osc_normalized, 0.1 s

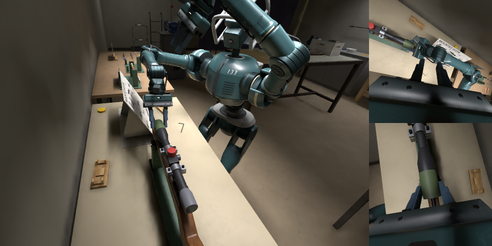R 531 32 218, 27 45 -85, 92 -39 8, 42. L 454 32 509, 32 -41 -86, -22 -91 35, 30. Base. Camera 878 526 629, -59 -59 -55, -74 67 7

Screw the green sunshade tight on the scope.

[0.004, -0.002, -0.002, 0.113, 0.266, 0.000, 0.41, 0.000, 0.000, 0.000, 0.000, 0.000, 0.000, 0.45, 0.000, 0.000, 0.000]
